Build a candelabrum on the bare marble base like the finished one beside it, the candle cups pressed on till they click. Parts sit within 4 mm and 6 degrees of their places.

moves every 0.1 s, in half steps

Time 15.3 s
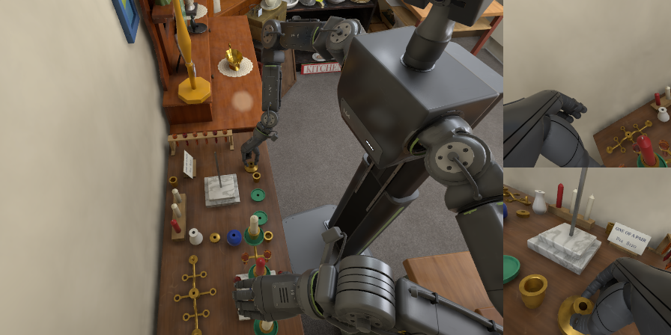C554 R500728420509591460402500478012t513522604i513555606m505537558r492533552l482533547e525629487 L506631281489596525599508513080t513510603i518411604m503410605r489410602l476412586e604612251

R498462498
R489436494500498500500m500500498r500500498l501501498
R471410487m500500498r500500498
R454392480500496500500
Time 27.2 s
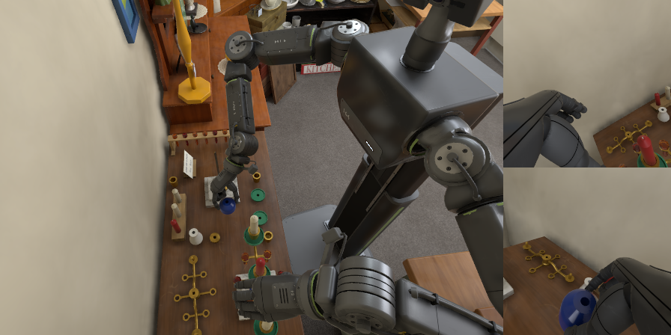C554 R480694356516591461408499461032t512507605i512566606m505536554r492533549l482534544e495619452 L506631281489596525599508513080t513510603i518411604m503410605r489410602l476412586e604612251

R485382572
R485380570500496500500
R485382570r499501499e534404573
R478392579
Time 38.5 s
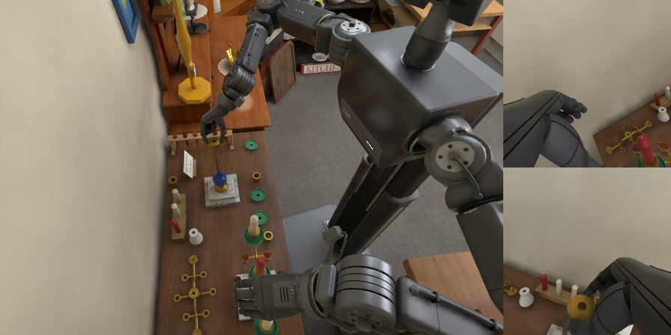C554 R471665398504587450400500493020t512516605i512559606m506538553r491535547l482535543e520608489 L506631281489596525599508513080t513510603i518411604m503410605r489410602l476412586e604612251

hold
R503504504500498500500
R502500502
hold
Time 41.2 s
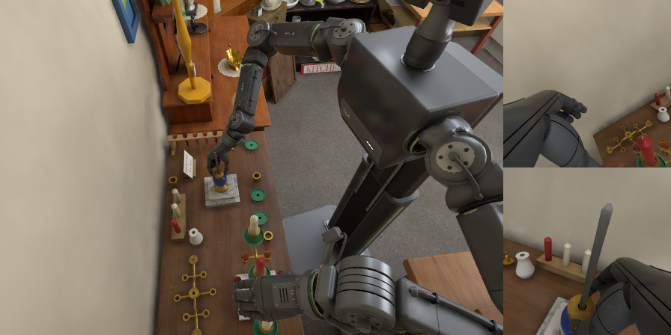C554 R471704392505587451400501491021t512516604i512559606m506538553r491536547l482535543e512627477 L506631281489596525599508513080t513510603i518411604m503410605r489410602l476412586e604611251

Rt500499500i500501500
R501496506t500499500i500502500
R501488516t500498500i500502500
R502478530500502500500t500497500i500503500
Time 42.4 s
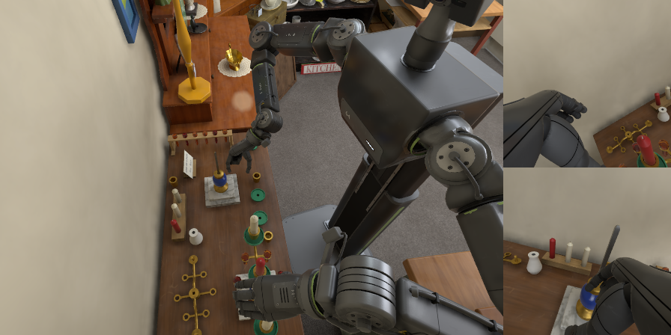C554 R489695386497589454400500507033t512508604i513571606m506537562r491534553l481534548e514629478 L506631281489596525599508513080t513510603i518411604m503410605r489410602l476412586e604612251

R467502382502502500500m500500501r500500502l501500501e436536390
R448504388502502500500e445526390
R432508399502502500500e456518396
R418514412502502502500l500499501e463512403
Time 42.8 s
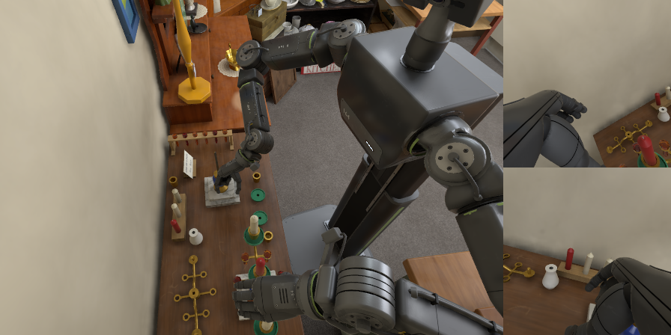C554 R479697367497589455400501508033t512508604i513571606m506537562r491534555l482533549e503634459 L506631281489596525599508513080t513510603i518411604m503410605r489410602l476412586e604612251

R406520422502504502500e471508410
R399526432502504502500e477508411
R400534435502504500500e485510409
R405542441502506502500e493516408
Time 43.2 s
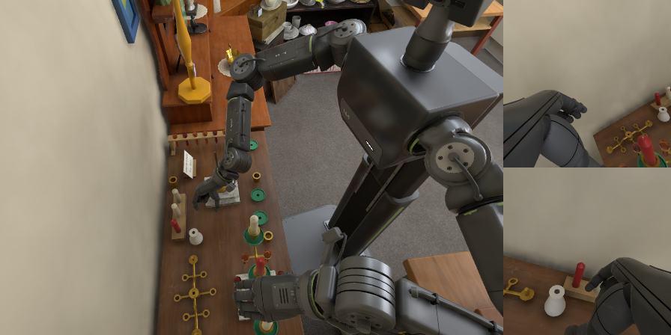C554 R462702354497590457400501510033t512508604i513571606m506537562r491534555l482533550e499636443 L506631281489596525599508513080t513510603i518411604m503410605r489410602l476412586e604612251

R428546451e500522414
R452548462500506502500e507524429
R477538478
R490528490
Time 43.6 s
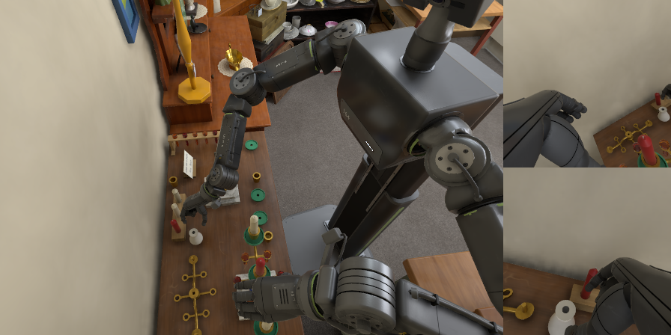C554 R453710347495591458401500513033t512508604i513571606m506537562r491534555l482533550e499639430 L506631281489596525599508513080t513510603i518411604m503410605r489410602l476412586e604612251

R498514498
hold
hold
hold
R497516494t500505500i500497499
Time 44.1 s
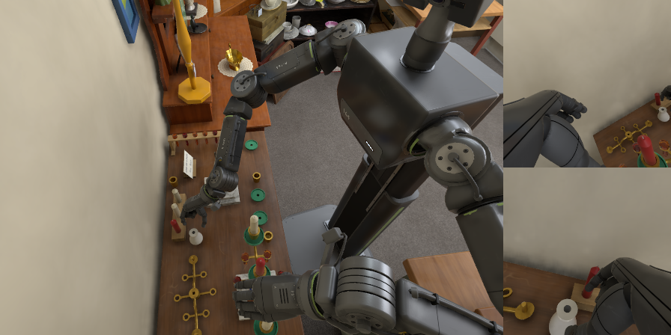C554 R453711347495590458401500513033t512508604i513571606m506537562r491534555l482533550e500640428 L506631281489596525599508513080t513510603i518411604m503410605r489410602l476412586e604612251

R495530487
R496540480502500502500t500505500i500496500
R497538484t500504500i500495500
R500530488t500504500i500495500
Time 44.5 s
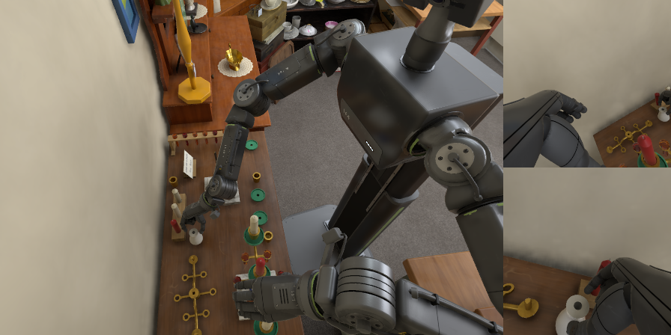C554 R452718343494591459401500513024t513514604i513565605m506537562r491534555l482533550e502644422 L506631281489596525599508513080t513510603i518411604m503410605r489410602l476412586e604612251

R501520494t500504500i500495500
R502510498t500504500i500495500
Rt500504500i500496500
R500500502t500504500i500495500
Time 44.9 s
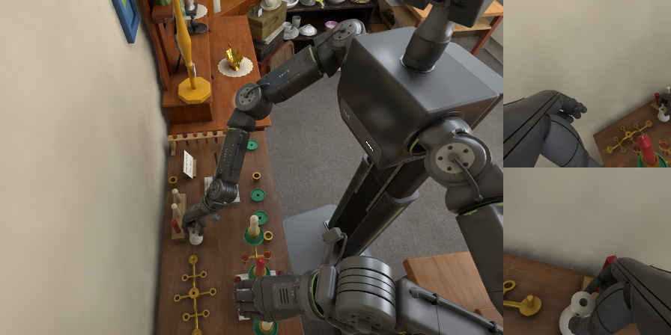C554 R452720342494591459401499513018t513518605i513560605m506537562r491534555l482533550e503645420 L506631281489596525599508513080t513510603i518411604m503410605r489410602l476412586e604612251

Rt500504500i500496500
Rt500504500i500496500
Rt500499500i500495500
Rt500503499i500496499
Rt500508498i501492498m500500498r500500499l501501499
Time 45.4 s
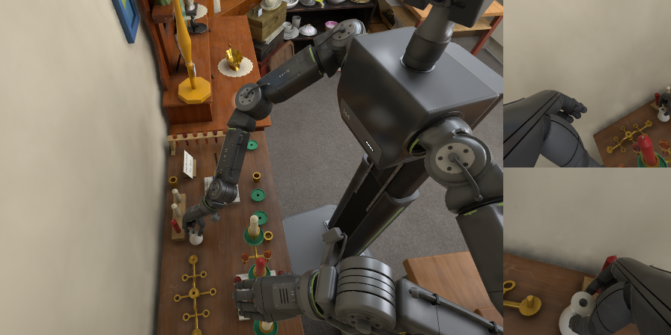C554 R451720342494591459401499513014t513520605i513556605m506537562r491534555l482533550e503645419 L506631281489596525599508513080t513510603i518411604m503410605r489410602l476412586e604612251

Rt501514497i502490497m500500497r500500497l501500498
Rl501500498
Rt501513497i501489497m500500497l501500498
Rm500500497r500500498l501500498
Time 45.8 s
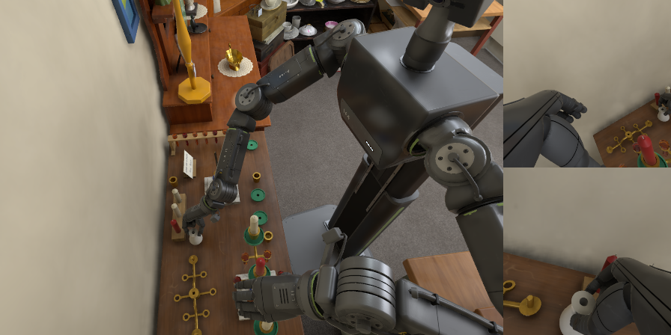C554 R452721342494591459401499513012t513521604i513556605m506537559r492534552l483533547e503645419 L506631281489596525599508513080t513510603i518411604m503410605r489410602l476412586e604612251

R502494502r500500498l500500498
R503488504m500500497r500500498l500500498
R501468508498496500500
R501444516498490500500m500500498r500500498l500500498e475464539
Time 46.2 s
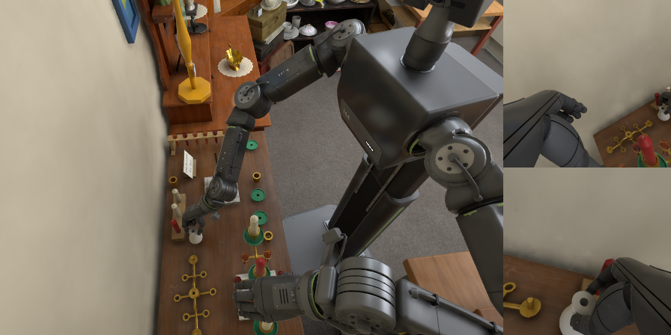C554 R452717343494591458401499512012t512522604i512556605m506537555r492534550l482533545e503645421 L506631281489596525599508513080t513510603i518411604m503410605r489410602l476412586e604612251

R505418536500482500500m500500498e464446570
R511400557500478498500e463432595
R513390571500474498500m500501498r500501498l500501499e470424610
R515386577500474498500e480420610
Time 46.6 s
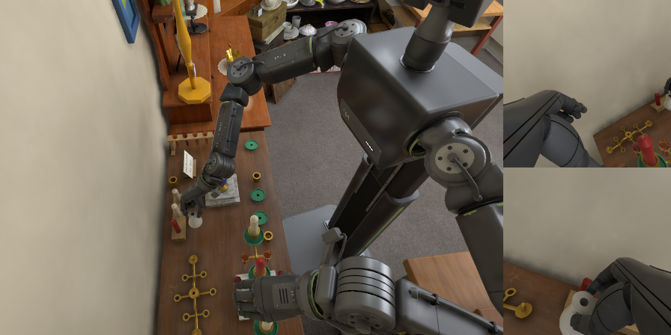C554 R453700352500591458400499499013t512522604i512556605m506538553r492534548l482533544e497634436 L506631281489596525599508513080t513510603i518411604m503410605r489410602l476412586e604612251

R515388579500474500500e490416608
R515388581500474498500
R516392583500474498500
R514394585500474498500
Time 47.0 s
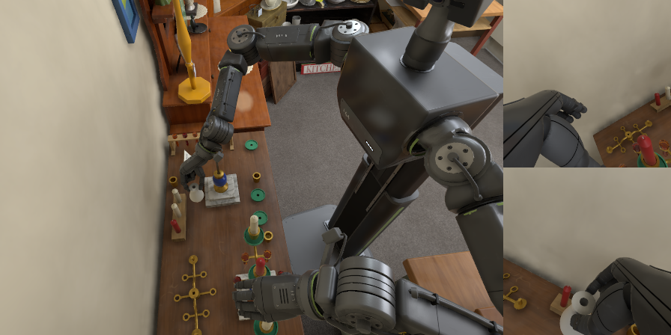C554 R456683364506591458401499485013t512522604i512556605m506538553r492535548l482534543e497620455 L506631281489596525599508513080t513510603i518411604m503410605r489410602l476412586e604612251

R513398589498474498500
R512400593498474498500e540422592
R514404597500472498500
R517410601500472500500
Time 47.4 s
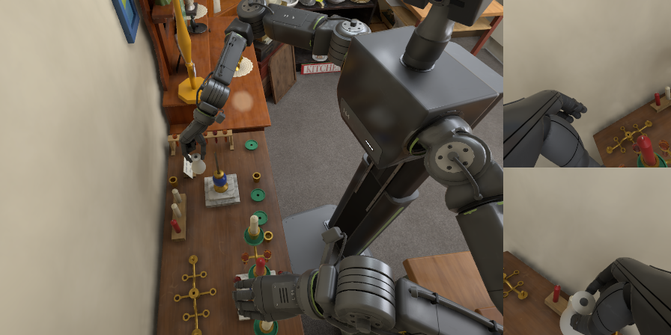C554 R459664382513591460405500468013t512522604i512556605m506538553r492535548l482534543e504606472 L506631281489596525599508513080t513510603i518411604m503410605r489410602l476412586e604611251

R528422603500468500500
R535436601500466500500
R537460576500466498500
R529482547500470498500
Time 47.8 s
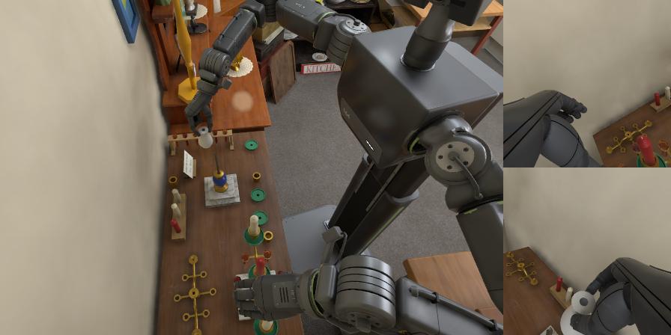C554 R464655397520591463412499452013t512522604i512556605m506538553r492535548l482534543e516601486 L506631281489596525599508513080t513510603i518411604m503410605r489410602l476412586e604611251

R520496519500478498500
R511502504500486500500
R506502499500492500500
hold
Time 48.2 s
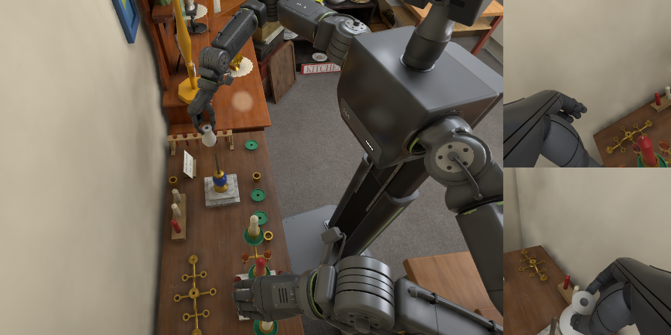C554 R466655399524591465418500443013t512522604i512556605m506538553r492535548l482534543e518601488 L506631281489596525599508513080t513510603i518411604m503410605r489410602l476412586e604612251

hold
R502498502
hold
hold
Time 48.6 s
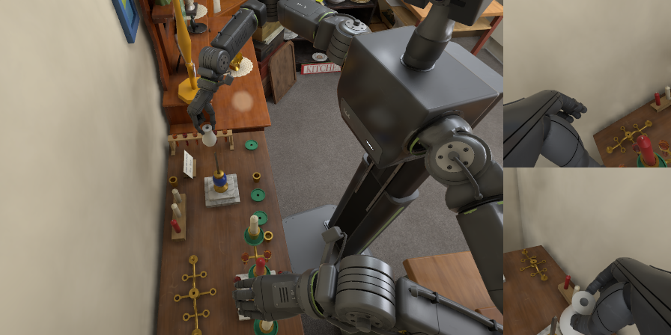C554 R466655399524590465418500443013t512522604i512556605m506538553r492535548l482534543e518601488 L506631281489596525599508513080t513510603i518411604m503410605r489410602l476412586e604611251

hold
hold
R504498499
hold
hold
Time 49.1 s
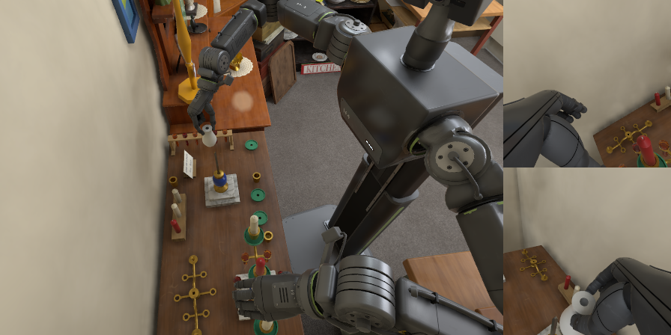C554 R467655399524591465418500443013t512522604i512556605m506538553r492535548l482534543e518601488 L506631281489596525599508513080t513510603i518411604m503410605r489410602l476412586e604611251

hold
R512502486
R521504472
R527508462500500502500
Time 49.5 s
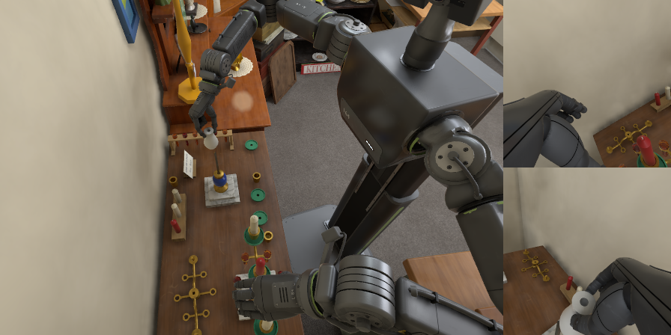C554 R468656396524591465418500443013t512522604i512556605m506538553r492535548l482534543e517601487 L506631281489596525599508513080t513510603i518411604m503410605r489410602l476412586e604611251

R526512465
R518520476
R510530490
R504554497e485512487
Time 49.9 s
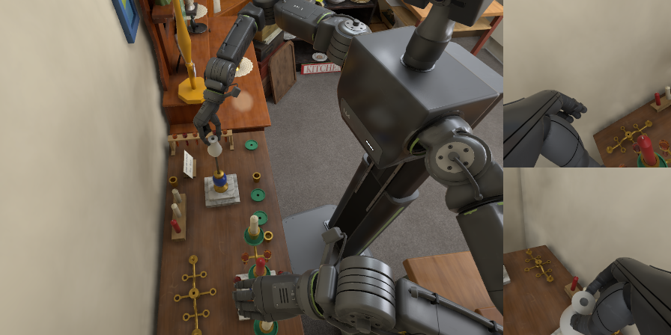C554 R471660392524591465418499443013t512522604i512556605m506538553r492535548l482534543e515602485 L506631281489596525599508513080t513510603i518411604m503410605r489410602l476412586e604611251

R500578502e483514483
R500600502
R502610502
R502602502
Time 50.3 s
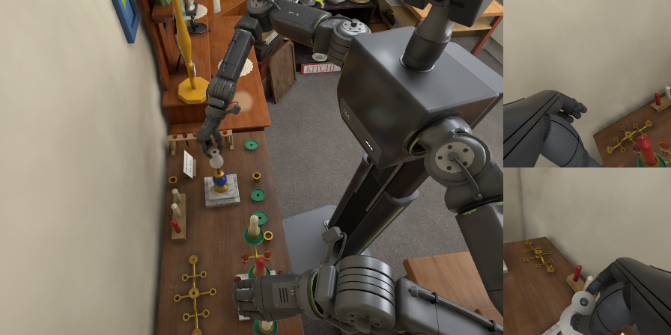C554 R471678392524591465418500443013t512522604i512556605m506538553r492535548l482534543e512606482 L506631281489596525599508513080t513510603i518411604m503410605r489410602l476412586e604612251

R504586501
R502560502
R502536502
R502516502
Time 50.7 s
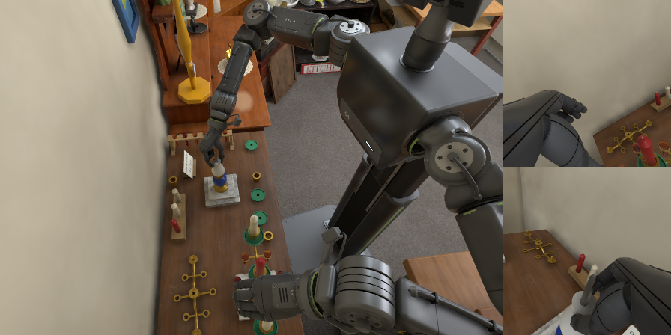C554 R471688392524591465418499443013t512522604i512556605m506538553r492535548l482534543e509612479 L506631281489596525599508513080t513510603i518411604m503410605r489410602l476412586e604612251

hold
hold
hold
hold
R500498502t501506499i501494499 L509484506500504502500
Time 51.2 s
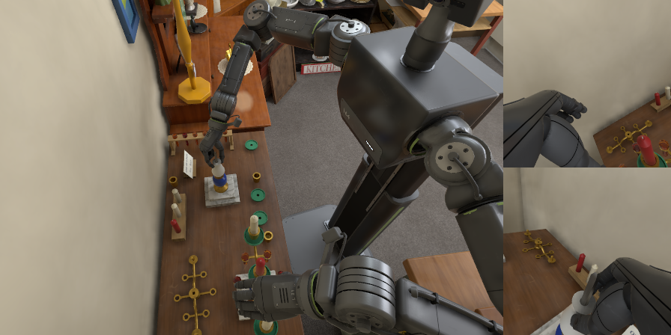C554 R471688392524591465418499443013t512522604i512556605m506538553r492535548l482534543e509612479 L506631281489596525599508513080t513510603i518411604m503410605r489410602l476412586e604612251

Rt499500500i500500501 L519464517499510504500
Rt500499500i500501500 L527438538500520508500
R501498504t500498500i500501500 L534422559498528513500
R492488514t500498500i500502499 L536416573501536514500
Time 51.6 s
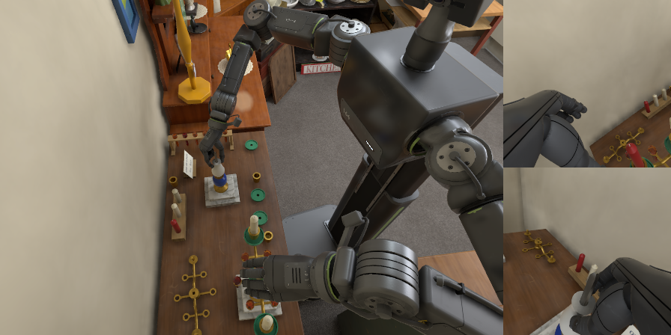C554 R471688392524591465418499443016t512519605i512558606m506538553r492535548l482534543e509612479 L511620288486596526599514500080t513510603i518411604m503410605r489410602l476412586e606609251

R482476526t500497500i500503500 L538418580501540516500
R469458539500498502500t500492500i500508500m500499503r500500502l500500502 L540424582503542516500
R458440538503494504500t500489500i500512500m500500505r500499503l500499503 L540432582503542516500
R457418510503490507500m500500505l500499502e498460502 L541438578505542515500
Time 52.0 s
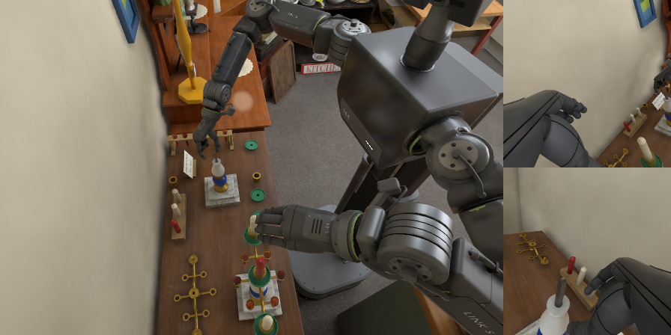C554 R465680398523591466419499441029t512511605i512567606m506537556r492534550l482533545e511607481 L517607302484594530594523476080t513510603i518411604m503410605r489410602l476412586e604608251

R467404474504484509500m499500505r500499505l501499504 L543444575505544515500
R491394455504482511500m499499504 L542452573507544515500
R517390452506480511500m500499504 L544456573509542515500
R549392460504482511500r500500502l500500501 L545464577509542515500
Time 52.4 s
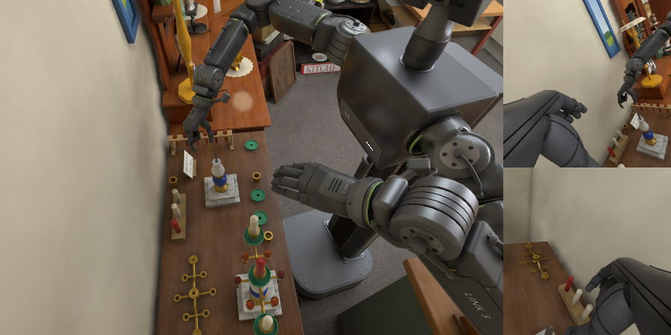C554 R463662391520594472426496433033t512508605i512571605m505537562r492533554l482533549e510601480 L525599315484591538583533455080t513510603i518411604m503410605r489410602l476412586e600610251

R571400468504482509500l500500501 L546472581509542515500e467518500
R589410475502484510500 L541482578509536513500
R597418477501486508500e522470518 L533488569508530509500
R604426478501488506500 L521494549507520505500
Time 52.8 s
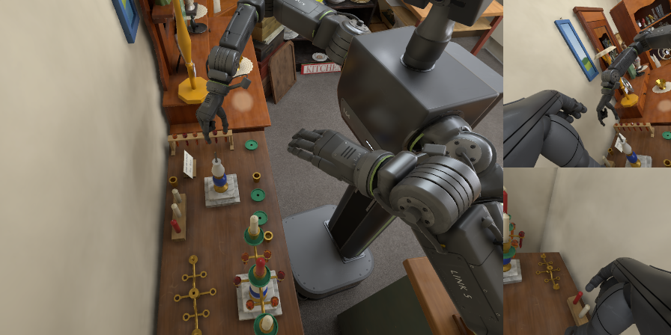C554 R478646386517595475433492426034t512507604i512571605m506536562r492533555l482533550e513595483 L531596328487589545569541440080t513510603i518411604m503410605r489410602l476412586e594612251

R604432478501488506500 L512496530505512503500
R592444480501490504500 L507498515502506502500
R577456485501492504500
R553472492500494502500
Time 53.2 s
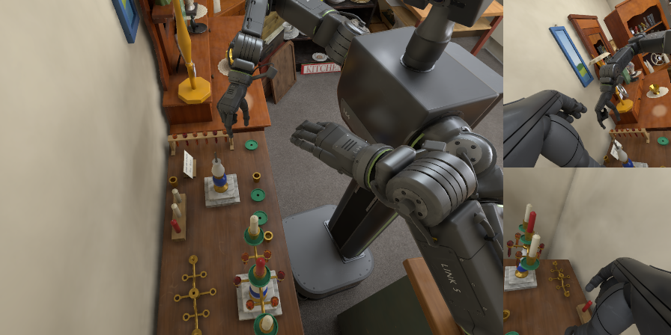C554 R493637383515596477437491423034t512507604i512571605m506536562r492533555l482533550e516592485 L532595330488588546566542438080t513510603i518411604m503410605r489410602l476412586e591614252

R534482496
hold
hold
hold
hold
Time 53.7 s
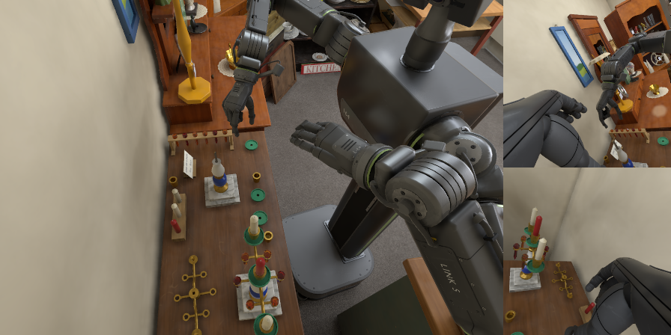C554 R496635382515596477438491422034t512507604i512571605m506536562r492533555l482533550e516591485 L532595331488588546566542438080t513510603i518411604m503410605r489410602l476412586e591614252

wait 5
R504502501 L504502499
R504508501e498504498 L504508499e502510500
R504518501e498514498 L504518499e500520500
R502530500e498528498 L502530502e500532500
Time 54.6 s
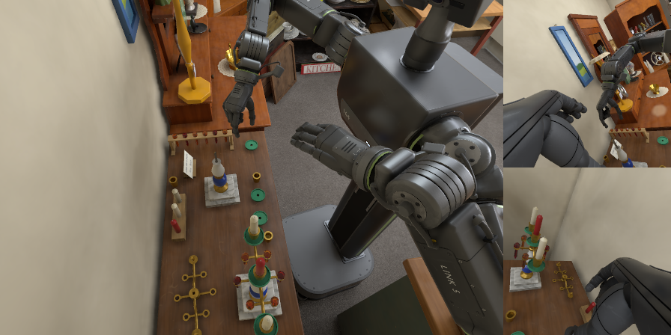C554 R496637382515596477438491422034t512507604i512571605m506536562r492533555l482533550e516592485 L533597330488588546566542438080t513510603i518411604m503410605r489410602l476412586e592615252

R502542500e497538496 L502544502e504538499
R500552500e498546498 L500554502e506548499
R502554502e498550498 L502554502e506550499
R502548502e498546498 L502546502e502546500
